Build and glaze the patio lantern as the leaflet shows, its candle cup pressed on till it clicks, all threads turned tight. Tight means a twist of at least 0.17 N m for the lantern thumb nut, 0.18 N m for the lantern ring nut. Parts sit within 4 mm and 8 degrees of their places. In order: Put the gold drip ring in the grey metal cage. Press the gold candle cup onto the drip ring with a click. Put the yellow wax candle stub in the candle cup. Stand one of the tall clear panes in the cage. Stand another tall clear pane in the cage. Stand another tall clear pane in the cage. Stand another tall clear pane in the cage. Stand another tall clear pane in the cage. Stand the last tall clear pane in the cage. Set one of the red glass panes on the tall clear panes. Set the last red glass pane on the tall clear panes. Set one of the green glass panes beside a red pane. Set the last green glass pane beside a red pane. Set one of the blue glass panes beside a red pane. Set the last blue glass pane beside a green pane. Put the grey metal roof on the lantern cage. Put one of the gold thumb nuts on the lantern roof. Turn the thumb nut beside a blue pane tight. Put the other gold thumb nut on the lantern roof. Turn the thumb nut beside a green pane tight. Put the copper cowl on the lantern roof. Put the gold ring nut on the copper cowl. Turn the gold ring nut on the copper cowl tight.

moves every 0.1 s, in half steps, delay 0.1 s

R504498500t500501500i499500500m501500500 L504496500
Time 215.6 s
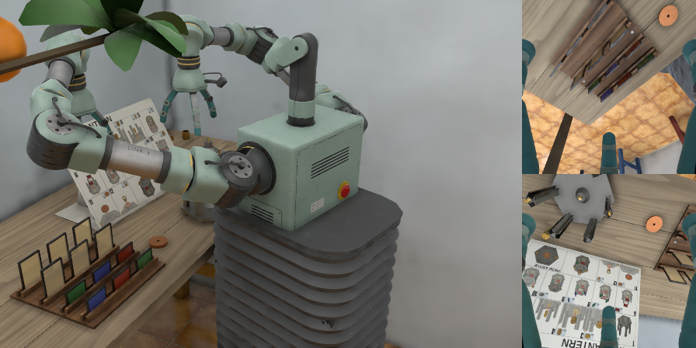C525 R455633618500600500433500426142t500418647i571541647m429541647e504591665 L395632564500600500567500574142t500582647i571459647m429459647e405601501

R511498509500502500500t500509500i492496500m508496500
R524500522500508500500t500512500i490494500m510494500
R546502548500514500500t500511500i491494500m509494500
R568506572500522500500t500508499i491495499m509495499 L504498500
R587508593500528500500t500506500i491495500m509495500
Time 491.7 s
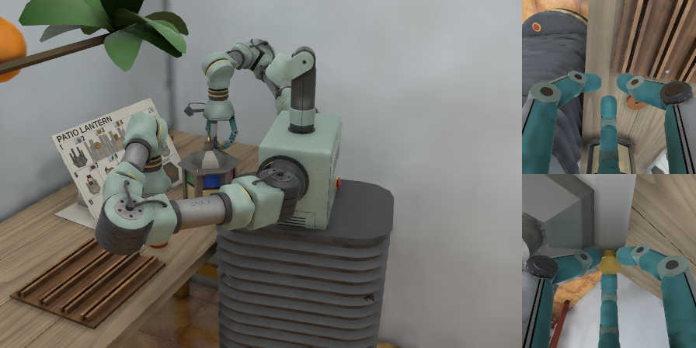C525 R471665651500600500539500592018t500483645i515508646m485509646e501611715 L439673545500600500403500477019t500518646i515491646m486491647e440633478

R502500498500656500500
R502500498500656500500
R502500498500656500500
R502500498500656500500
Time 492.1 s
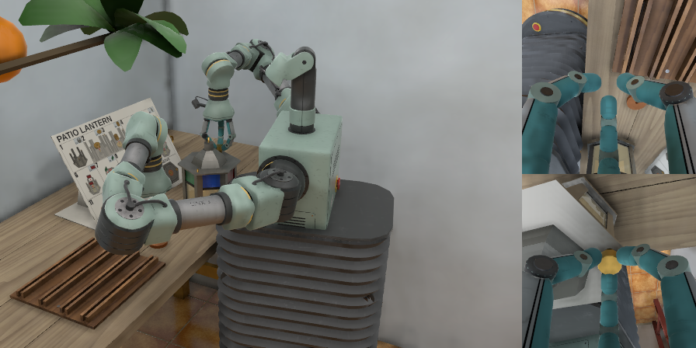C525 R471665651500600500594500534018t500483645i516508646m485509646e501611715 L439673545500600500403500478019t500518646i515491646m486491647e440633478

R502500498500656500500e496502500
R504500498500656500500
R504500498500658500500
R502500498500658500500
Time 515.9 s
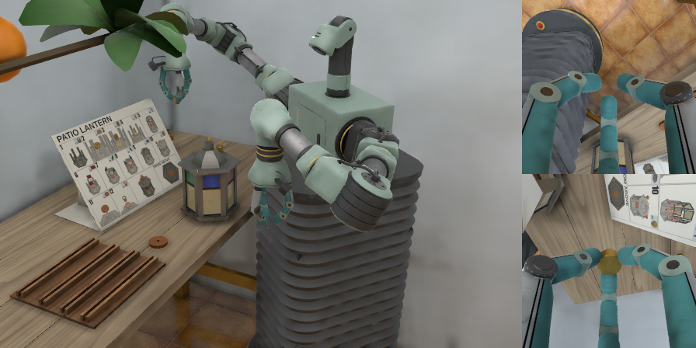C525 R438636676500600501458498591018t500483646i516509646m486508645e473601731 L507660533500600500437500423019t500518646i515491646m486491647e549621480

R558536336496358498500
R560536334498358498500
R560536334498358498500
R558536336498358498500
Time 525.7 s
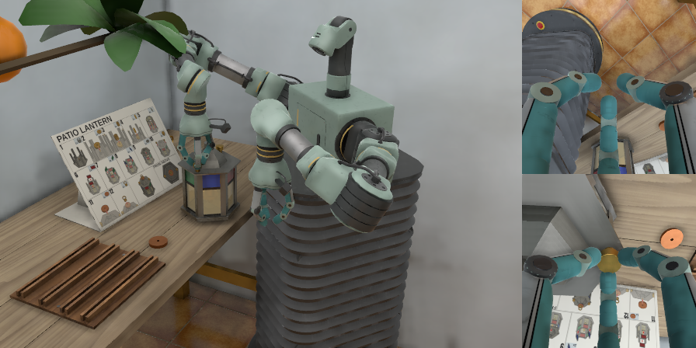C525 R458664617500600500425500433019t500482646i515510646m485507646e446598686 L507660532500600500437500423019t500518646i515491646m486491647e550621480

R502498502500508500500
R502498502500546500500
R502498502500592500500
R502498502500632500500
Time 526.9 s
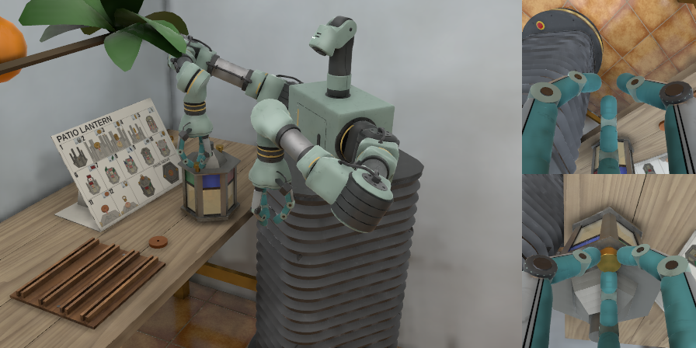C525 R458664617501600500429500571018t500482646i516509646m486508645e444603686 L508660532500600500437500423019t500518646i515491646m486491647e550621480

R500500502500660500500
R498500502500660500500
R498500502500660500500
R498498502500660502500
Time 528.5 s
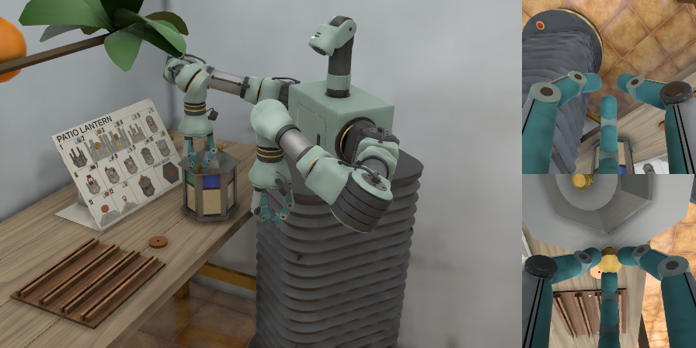C525 R458664616500600499551500414018t500483645i516509646m486508646e440616684 L507660532500600500437500423019t500518646i515491646m486491647e550621480

R502494504500560498500t500499500i500501500m499500500
R502492504500480500500t500498500i501501500m498501500
R502490502500414500500t500497500i502501500m497501500
R502492502500370500500
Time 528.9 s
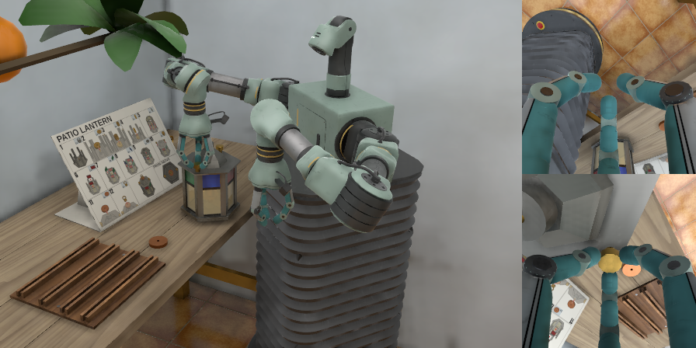C525 R458664617500600500498500400022t500481646i517511647m485510646e440618684 L507660532500600500437500423019t500518646i515491646m486491647e549621480

R504494502500350500500t500499500i501500499
R502496502500344500500
R502498502500340500500t500499500i501500500m498501500
R502498502500340500500
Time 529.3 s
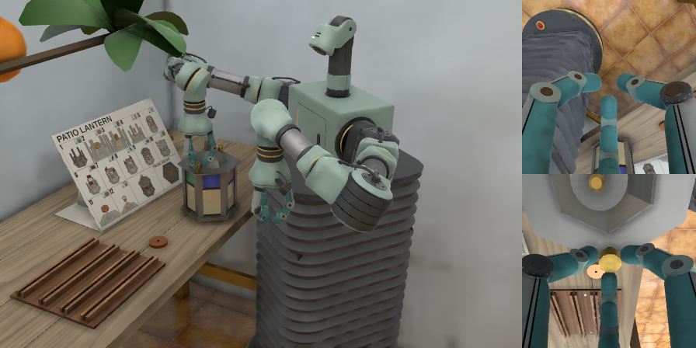C525 R458663617500600500564500424025t500479646i519511646m482510646e441614684 L507660532500600500437500423019t500518646i515491646m486491647e550621480

R502498500500340500500
R502498502498340500500
R502498502498340500500t500499500
R502498502498340500500t500499501
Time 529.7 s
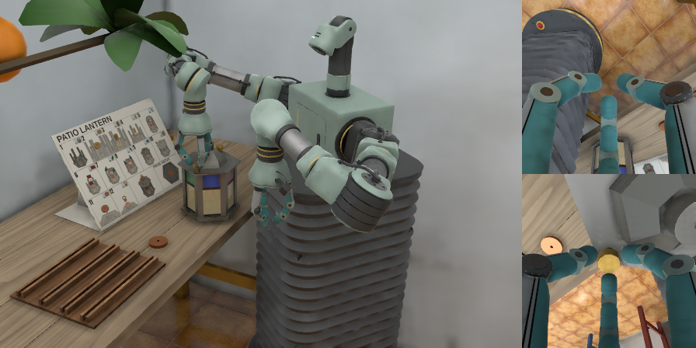C525 R458663617500600500600500498028t500478646i519511647m481511646e442610685 L507660532500600500437500423019t500518646i515491646m486491647e550621480

R502498502500340502500m499500500
R502498502500340502500
R502498500500340502500
R502496500500340500500
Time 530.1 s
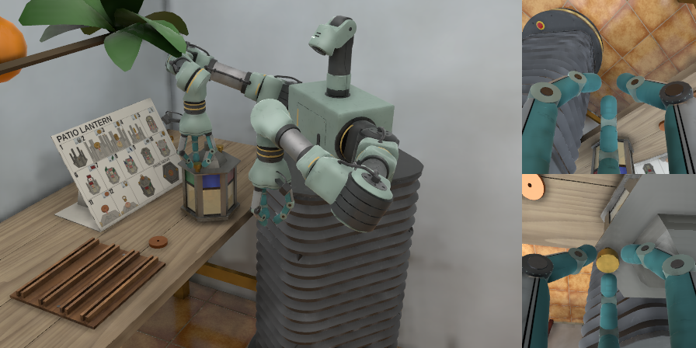C525 R458663617500600500568500574029t500477647i519511647m480511646e443607685 L507660532500600500437500423019t500518646i515491646m486491647e550621480

R502496500500340500500
R502496502500340500500
R502498502500340500500
R502498502500340500500
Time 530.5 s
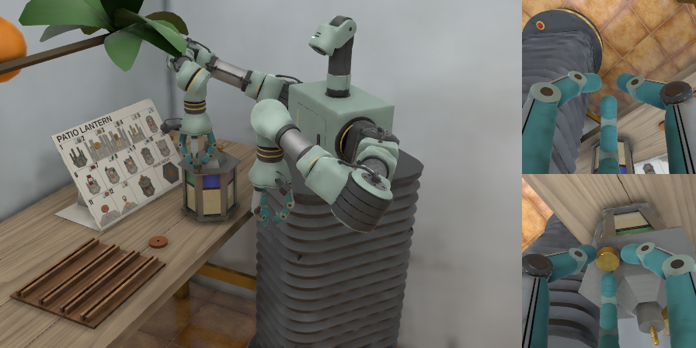C525 R458663617500600500489500599029t500477647i519511647m480511646e444604686 L507660532500600500437500423019t500518646i515491646m486491647e550621480

R502498502500340500500
R502498502500340500500
R502498502500340500500e508482501
R502498502500340500500
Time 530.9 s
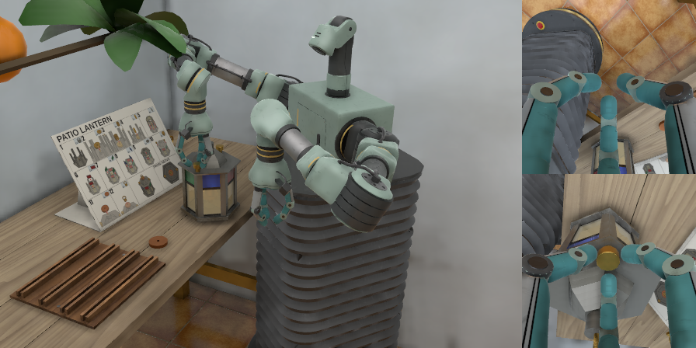C525 R458663617500600500418500558029t500477647i519511647m480511646e445601686 L507660532500600500437500423019t500518646i515491646m486491647e550621480

R502498500500340500500t500505500i497498500m503499500
R502502500500342500500i496498500m504498500
R500506500500348500500t500505500i496498500
R502506502500388500500t500501500i499500500m501500500
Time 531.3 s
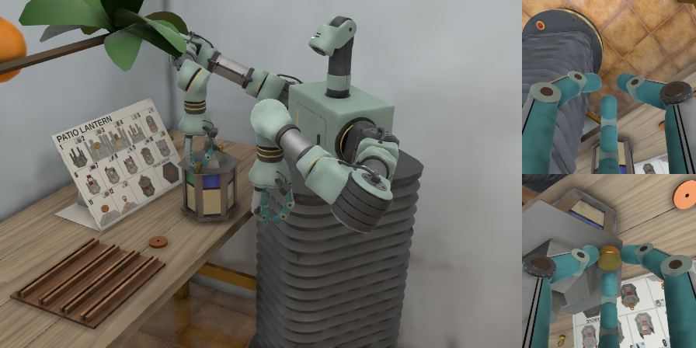C525 R458663617500600500401500487026t500480647i518511647m481511646e446599686 L507660532500600500437500423019t500518646i515491646m486491647e550621480

R502504502500434500500t500506497i493495496m506497497
Rt500512494i487491492m512493493
Ri487491492m512493493
R500498502500498500500t500510496i489492494m510494495
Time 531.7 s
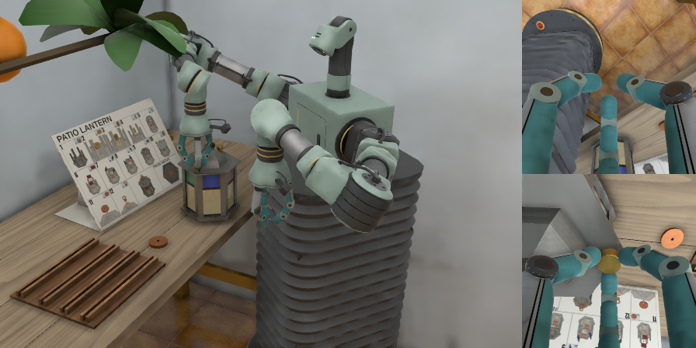C525 R458664617500600500425500434019t500483646i515510646m485509645e446598686 L507660532500600500437500423019t500518646i515491646m486491647e550621480

hold
hold
R500498502500546500500t500511494i487491493m512494494
R500498502500594500500t500513494i485490492m513493493
R502498502500636500500t500514493i483489490m515492492
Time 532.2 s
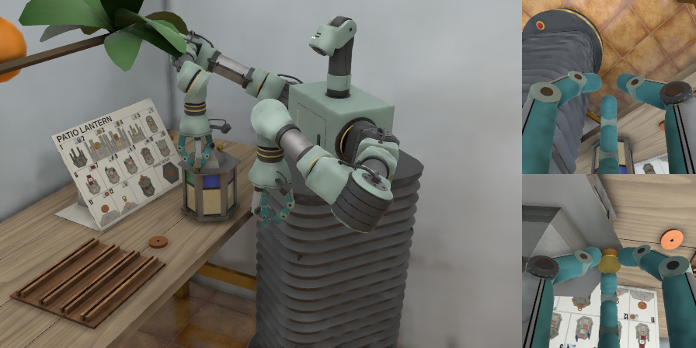C525 R458664617500600500424500435019t500483646i515509646m485509645e446598686 L508660532500600500437500423019t500518646i515491646m486491647e550621480

R502498502500654500500t500510496i488492494m509495496
R502498502500658500500t500511495i487492493m510494495
R500498502500660500500t500513494i485491491m512492493e496508500
R500500502500660500500t500515493i483490490m514491492
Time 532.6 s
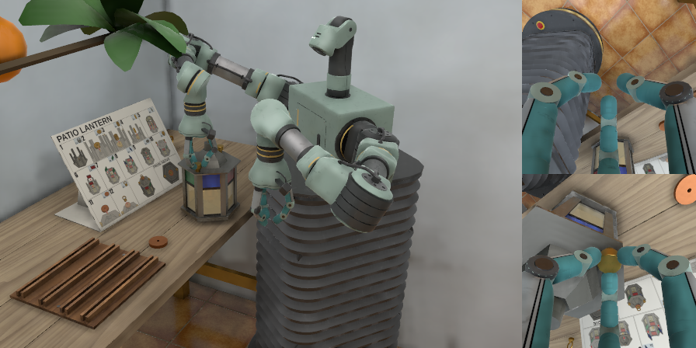C525 R458664617500600500400500504019t500483646i516509646m486509645e445601686 L507660532500600500437500423019t500518646i515491646m486491647e549621480

R500498502500660502500
R500498502500660502500
R500498502500660502500
R500500502500660500500
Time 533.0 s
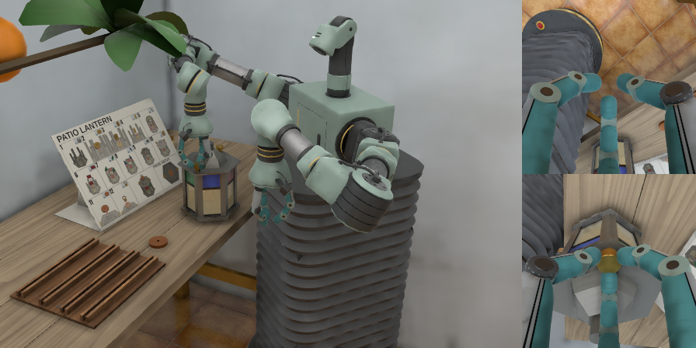C525 R458664617500600500429500571018t500483646i515509645m486508645e444602686 L508660532500600500437500423019t500518646i515491646m486491647e550621480

R500498504500660500500
R500498504500660500500
R500498504500660500500
R500500504500660500500
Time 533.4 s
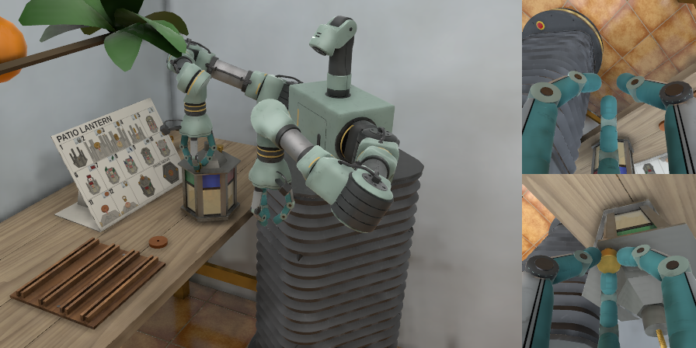C525 R458664617500600500517500599018t500483646i515509645m485508645e443605686 L508660532500600500437500423019t500518646i515491646m486491647e550621480

R500500504500660500500
R500500504500660500500
R500500504500660500500
R500500504502660500500
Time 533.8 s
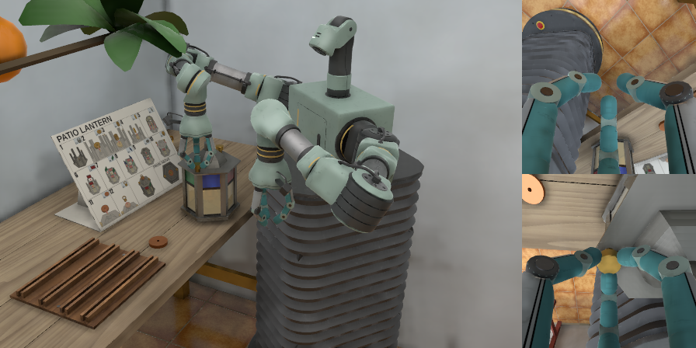C525 R458665617500600500585500553018t500483646i515509645m485509645e442608685 L508660532500600500437500423019t500518646i515491646m486491647e550621480

R500498504502660500500
R502500504500660500500
R502500504500660500500i485488491
R502500504500660500500
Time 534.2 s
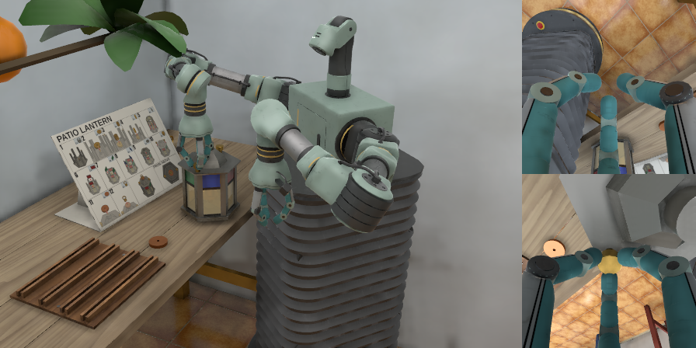C525 R458665617500600500596500471018t500484646i515510646m485509645e441612684 L508660532500600500437500423019t500518646i515491646m486491647e550621480

R502500504500660500500
R502500504500660500500
R502498504500654500500t500510495i488491493m511493494
R502496504500614500500t500504498i496497498m504497498
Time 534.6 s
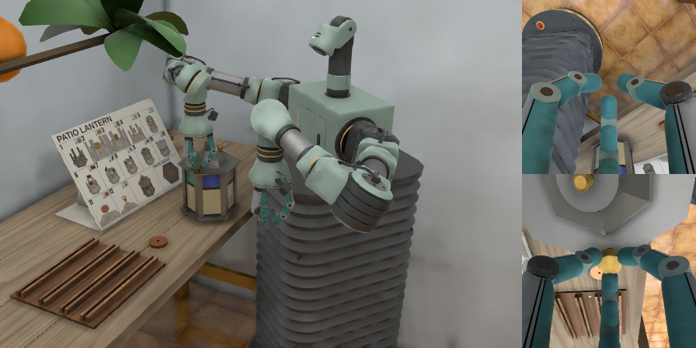C525 R458665617500600500542500409018t500484646i516509646m486509645e440617684 L507660532500600500437500423019t500518646i515491646m486491647e550621480

R502494502500560498500t500499500i501500500m499500500
R502492502500480500500t500498500i501501500m498501500
R502490502500414500500t500497500i502501500m497501500
R502492502500370500500
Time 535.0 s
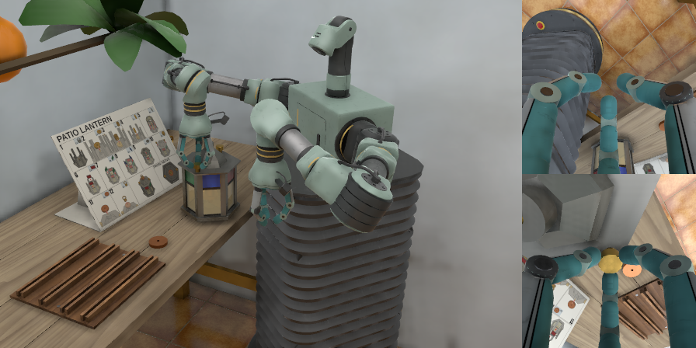C525 R458664617500600500498500400022t500482646i518510646m484510646e439619683 L507660532500600500437500423019t500518646i515491646m486491647e550621480

R502494502500350500500
R502496502500344500500t500498500
R502498502500340500500t500498500m499500501
R502498502500340500500t500498500m498500501
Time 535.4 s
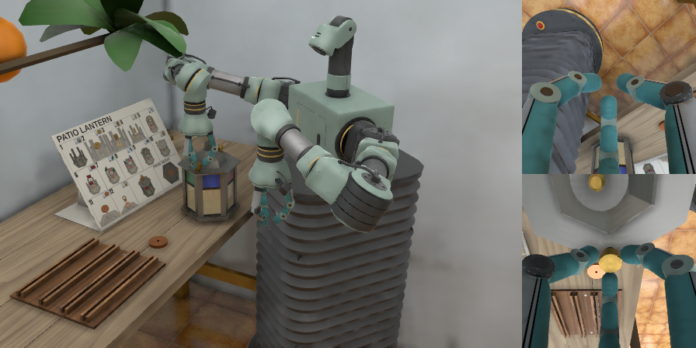C525 R458664617500600500564500424026t500479646i519511646m483511645e440615684 L508660532500600500437500423019t500518646i515491646m486491647e550621480

R502498502500340500500i501501500
R502498500500340500500
R502498500500340500500
R502496500500340500500
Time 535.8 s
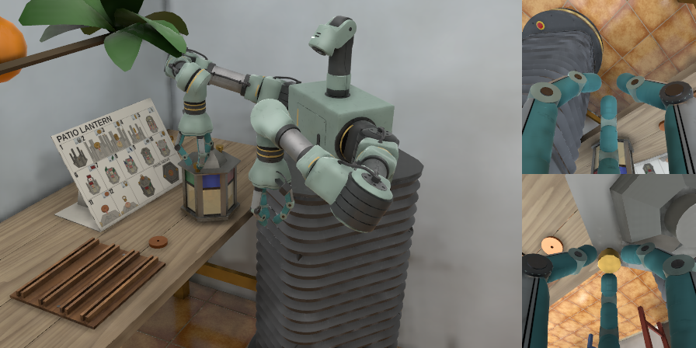C525 R458664617500600500600500498028t500478646i519511646m481511646e441610685 L507660532500600500437500423019t500518646i515491646m486491647e550621480

R502498502500340500500
R502496502498340500500
R502498502500340500500
R502498502500340500500
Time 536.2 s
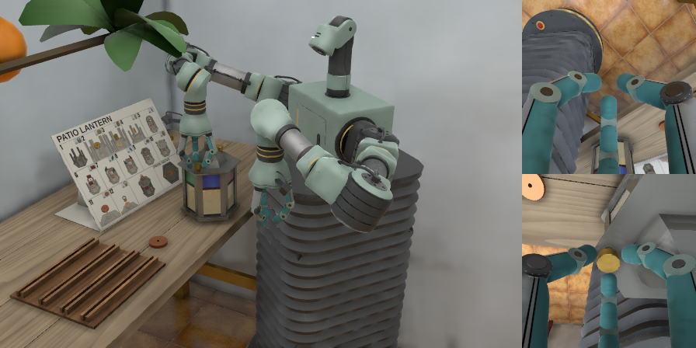C525 R458664617500600500567500574029t500478646i520512646m481511646e443607685 L507660532500600500437500423019t500518646i515491646m486491647e550621480

R502498502500340500500
R502498502500340500500
R502498502500340500500e508478501
R502498502500342500500
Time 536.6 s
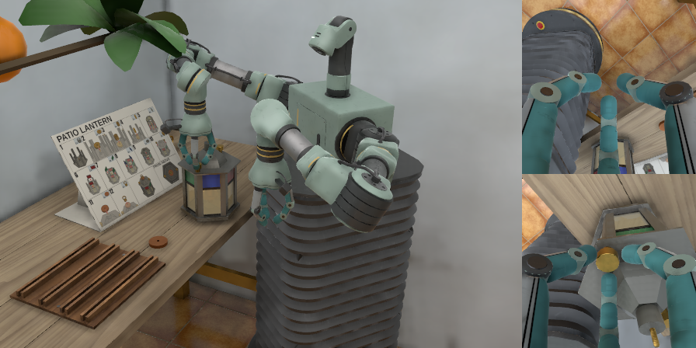C525 R458664617500600500500500600029t500478646i520512646m481511646e444604686 L507660532500600500437500423019t500518646i515491646m486491647e550621480

R502498502500342500500
R502496500500340500500
R502498500500340500500
R502498500500340500500
